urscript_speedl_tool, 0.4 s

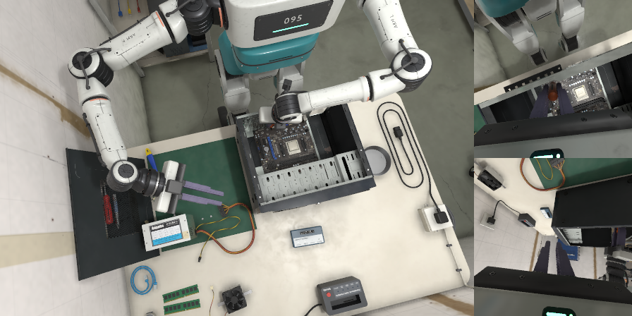R -63 782 64, 83 53 -16, 19 0 98, 16. L 122 955 348, -4 98 17, 100 4 1, 20. Base. Camera 1802, -1 97 22, 100 1 0

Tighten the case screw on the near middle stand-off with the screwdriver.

speedl(in_tool([0.000, 0.000, 0.000, 0.00, 0.00, 0.00]), a=5) # right
rq_move(224) # right
speedl(in_tool([0.001, 0.000, 0.000, 0.00, -0.01, 0.72]), a=5) # left
rq_move(255) # left
set_base([0.000, 0.000, 0.000])
